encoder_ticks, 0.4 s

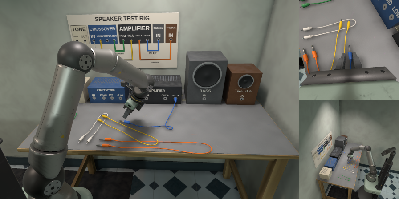R joints 40 24 3 104 31 64 -123, 472 -194 860, 17 47 -87, 94 -35 0, 23. Torso joints 363. Base. Camera -379 -356 1431, 87 5 -49, 4 -100 -3
2500,2317,2085,3237,2395,2781,653,23,363,0,0,2048

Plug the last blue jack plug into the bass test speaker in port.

2501,2348,2092,3240,2394,2757,622,18,363,0,0,2048
